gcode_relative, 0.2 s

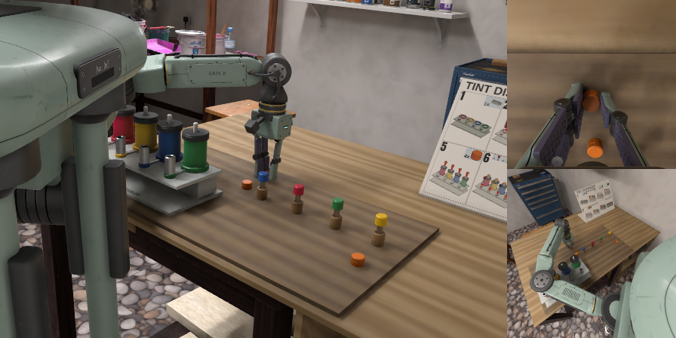R 660 -345 30, 0 0 -100, -57 -82 0, 22. Base. Camera -534 -393 498, 93 6 -36, 9 -99 6

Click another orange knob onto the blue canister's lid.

G91 G1 X-2.3 Y5.8 Z17.0 A0.0 B0.0 C0.0 S12.0
